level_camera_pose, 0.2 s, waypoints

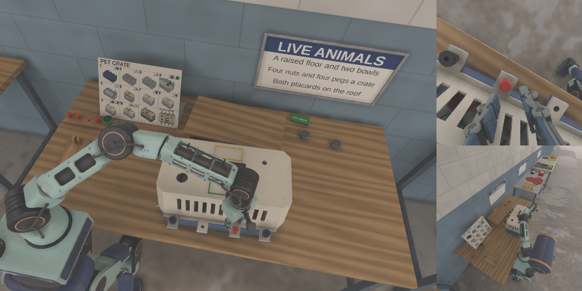R 107 964 368, 0 100 0, -81 0 -58, 33. Base. Camera 1192, 4 81 58, 100 -5 0
R527741342500600500419500442033 B500500500

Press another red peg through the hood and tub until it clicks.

R520729343500600500423500436033
